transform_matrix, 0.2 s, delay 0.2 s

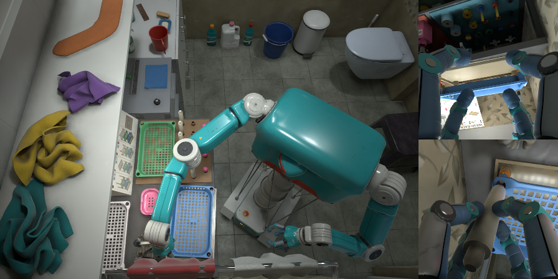R 654 -244 190, 17 14 -97, -98 14 -15, 17, tips 0 -14 123, 15 0 123, 0 16 122, -16 0 123. L 354 79 125, 37 -53 -76, 46 82 -34, 50, tips 0 32 123, 32 0 123, 0 -32 123, -32 0 123. Base. Camera 601 -95 1316, -35 -24 -91, -59 81 1
right matrix: -0.112 -0.979 0.173 0.654 -0.980 0.138 0.143 -0.244 -0.164 -0.153 -0.975 0.190; gripper: 0.017; thumb: 0.000 -0.014 0.123; index: 0.015 0.000 0.123; middle: 0.000 0.016 0.122; ring: -0.016 0.000 0.123
left matrix: -0.806 0.461 0.372 0.354 0.225 0.819 -0.527 0.079 -0.548 -0.341 -0.764 0.125; gripper: 0.050; thumb: 0.000 0.032 0.123; index: 0.032 0.000 0.123; middle: 0.000 -0.032 0.123; ring: -0.032 0.000 0.123
base: 0.000 0.000 0.000

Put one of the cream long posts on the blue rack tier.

right matrix: -0.110 -0.979 0.173 0.655 -0.980 0.136 0.144 -0.244 -0.164 -0.154 -0.974 0.176; gripper: 0.002; thumb: 0.000 -0.005 0.118; index: 0.000 0.000 0.115; middle: 0.000 0.002 0.115; ring: -0.001 0.000 0.115
left matrix: -0.805 0.461 0.373 0.354 0.225 0.819 -0.527 0.079 -0.549 -0.341 -0.763 0.124
